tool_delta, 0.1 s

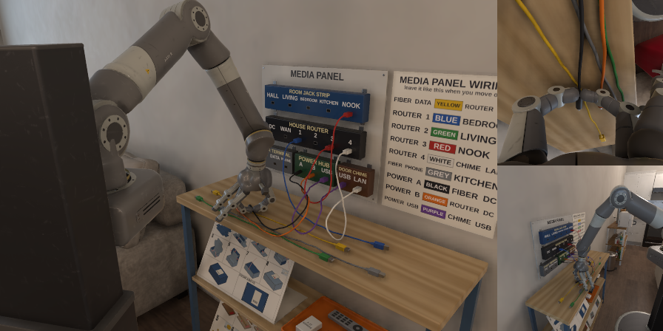R -3 576 1188, -9 98 15, -96 -4 -28, 0, tips 0 -14 158, 30 122 159, 0 10 159, -30 122 159. Base. Camera 582, -1 33 95, 100 3 0

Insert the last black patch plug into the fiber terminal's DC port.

R500500502501500500499t500516490i500493506m500478485r500492506
